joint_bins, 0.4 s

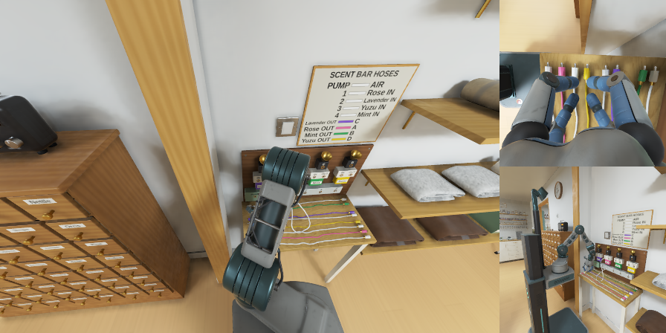R joints -52 85 34 124 -19 31 20, 440 64 45, 0 32 -95, 72 -66 -22, 27, tips 0 -23 158, 23 0 157, 0 23 157, -23 0 157. Torso joints 550. Base. Camera 23 154 810, 75 -8 -66, -11 -99 0

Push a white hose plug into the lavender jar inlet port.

142 98 144 92 125 148 131 43 128 128 128 128 128 128 128 128 128 128 128 128 128 128 128 128
